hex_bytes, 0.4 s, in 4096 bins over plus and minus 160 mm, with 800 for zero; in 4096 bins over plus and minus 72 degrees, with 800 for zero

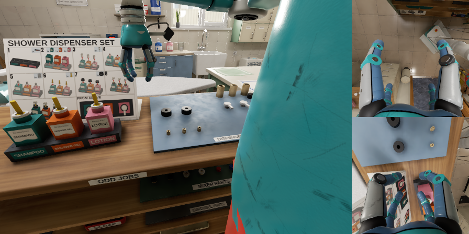R -105 107 421, 0 100 0, -66 0 -75, 51, tips 0 -32 123, 33 0 124, 0 32 123, -32 0 124. L -456 -43 -141, 0 100 0, 53 0 85, 126, tips 0 73 123, 73 0 123, 0 -73 123, -73 0 123. Base. Head -58 31. Camera 280, 0 52 86, 100 0 0

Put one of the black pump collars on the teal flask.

8FD51A9378087FB3D1977800800800800800800800800800800800800800800800800800800000800800800800800800800800800800800800800800800800800
